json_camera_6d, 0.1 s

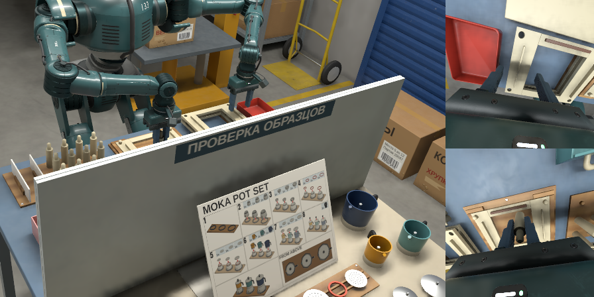R -201 -21 1675, -15 80 58, -80 25 -55, 21. L 63 -159 1938, -14 80 58, -80 25 -55, 66. Base. Camera 1067, 14 -80 -58
{"right": {"position": [-0.201, -0.021, 1.675], "rotation": [0.584, 0.546, -0.601, -0.799, 0.252, -0.546], "gripper": 0.021}, "left": {"position": [0.063, -0.159, 1.938], "rotation": [0.585, 0.538, -0.607, -0.799, 0.252, -0.546], "gripper": 0.066}, "base": [0.000, 0.000, 0.000]}

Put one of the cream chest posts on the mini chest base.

{"right": {"position": [-0.156, -0.031, 1.700], "rotation": [0.585, 0.543, -0.603, -0.799, 0.256, -0.544], "gripper": 0.013}, "left": {"position": [0.063, -0.159, 1.938], "rotation": [0.585, 0.538, -0.607, -0.799, 0.251, -0.546], "gripper": 0.066}, "base": [0.000, 0.000, 0.000]}
